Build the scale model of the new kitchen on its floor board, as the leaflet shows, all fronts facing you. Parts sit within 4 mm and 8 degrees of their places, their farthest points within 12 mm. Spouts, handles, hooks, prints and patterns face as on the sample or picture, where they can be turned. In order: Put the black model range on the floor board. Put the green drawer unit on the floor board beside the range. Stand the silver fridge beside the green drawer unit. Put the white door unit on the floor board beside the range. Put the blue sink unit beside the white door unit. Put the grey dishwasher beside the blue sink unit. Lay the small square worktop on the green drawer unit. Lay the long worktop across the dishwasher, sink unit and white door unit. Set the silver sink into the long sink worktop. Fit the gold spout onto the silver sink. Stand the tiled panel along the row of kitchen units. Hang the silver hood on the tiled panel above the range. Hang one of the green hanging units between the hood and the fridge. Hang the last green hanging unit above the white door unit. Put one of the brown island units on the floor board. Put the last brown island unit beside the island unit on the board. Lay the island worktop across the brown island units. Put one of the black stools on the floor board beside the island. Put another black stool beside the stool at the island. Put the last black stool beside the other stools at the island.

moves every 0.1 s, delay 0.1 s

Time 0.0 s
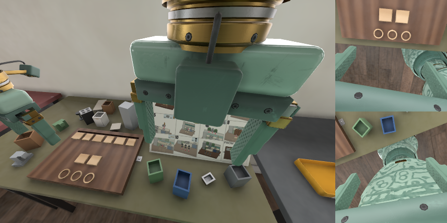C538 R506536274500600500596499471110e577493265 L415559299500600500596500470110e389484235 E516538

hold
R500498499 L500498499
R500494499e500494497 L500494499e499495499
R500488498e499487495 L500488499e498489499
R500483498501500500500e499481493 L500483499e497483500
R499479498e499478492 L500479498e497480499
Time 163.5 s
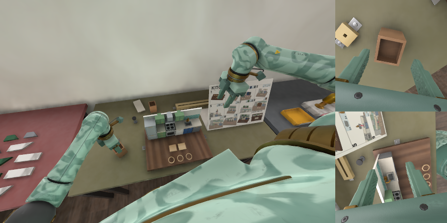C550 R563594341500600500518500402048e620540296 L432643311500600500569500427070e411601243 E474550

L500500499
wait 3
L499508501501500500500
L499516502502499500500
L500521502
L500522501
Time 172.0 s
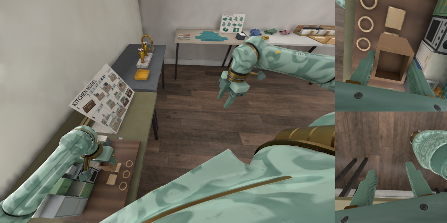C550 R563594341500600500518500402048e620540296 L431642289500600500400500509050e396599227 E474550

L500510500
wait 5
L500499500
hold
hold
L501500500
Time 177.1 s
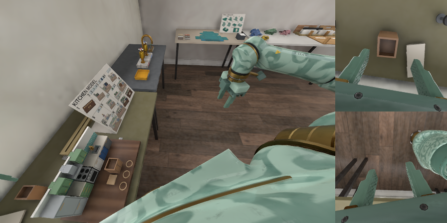C550 R563594341500600500518500402048e620540296 L345634262501600500494500400070e371568196 E474550

L496533502500493501500
L500519501
hold
hold
hold
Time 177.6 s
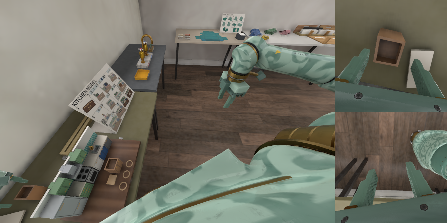C550 R563594341500600500518500402048e620540296 L344643263500600500500500400070e373573198 E474550

hold
L501500500
hold
L501500500
L501500500
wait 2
L500508502501500500500
L499516503502500499500
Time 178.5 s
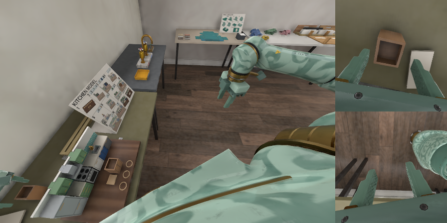C550 R563594341500600500518500402048e620540296 L344643263500600500500500400070e373574199 E474550

L500522503
L500522501
L501519500
L500513500500500501474
L500506500
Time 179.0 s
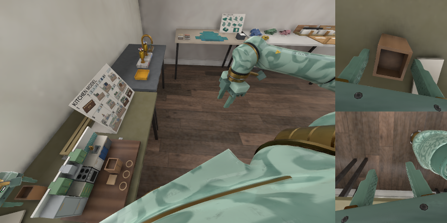C550 R563594341500600500518500402048e620540296 L344654264501600501500501400068e376579202 E474550

hold
L500501500
L500499500
L500492500
L500481500500501500500
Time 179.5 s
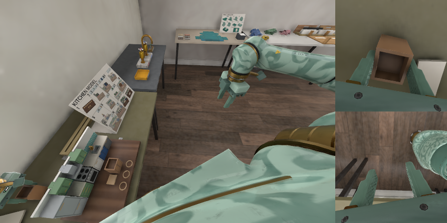C550 R563594341500600500518500402048e620540296 L344653264500600501500501400050e376579201 E474550

L501463500500506500500
L503447501500510499500
L507437502500514499500
L512434503500517499500
L518434503500520499500
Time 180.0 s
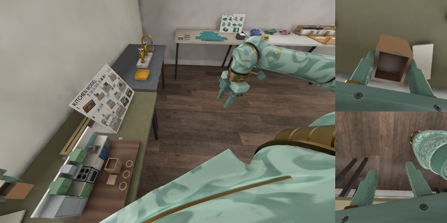C550 R563594341500600500518500402048e620540296 L348624265501600501477502403050e370566195 E474550

L525436504500522499500
L536442505500524499500
L544450506499525499500
L553459507499526500500
L560470508500527500500
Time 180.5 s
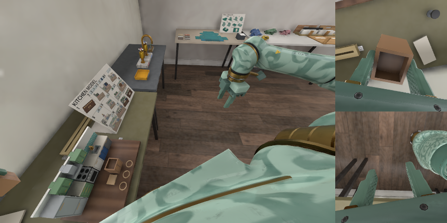C550 R563594341500600500518500402048e620540296 L367599267500600501441501419050e367555195 E474550

L565482509500527499500
L566491510499527499500
L567500510500527499500
L567507510500526499500
L566517509500525499500e510527541
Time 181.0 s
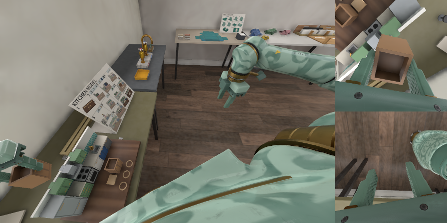C550 R563594341500600500518500402048e620540296 L405597271500600500408500461050e367561210 E474550

L562526508500525499500e517535541
L554538506500523499500e523543531
L545548505500521500500e528547519
L533557503500519500500e529547502
L522562501500517500500
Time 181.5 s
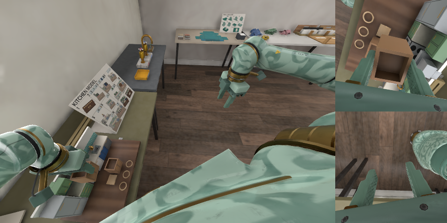C550 R563594341500600500518500402048e620540296 L427618274500600499400500496050e380583223 E474550

L512563499501513500500
L504558499501508500500
L500544498
L499527499
L498513500
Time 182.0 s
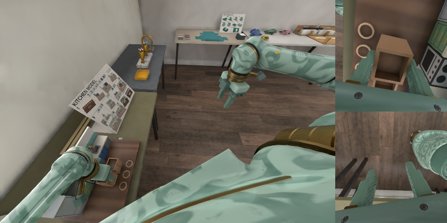C550 R563594341500600500518500402048e620540296 L431644274500600500400500509050e393599213 E474550

hold
L499500499500500500500
hold
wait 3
L499499500
hold
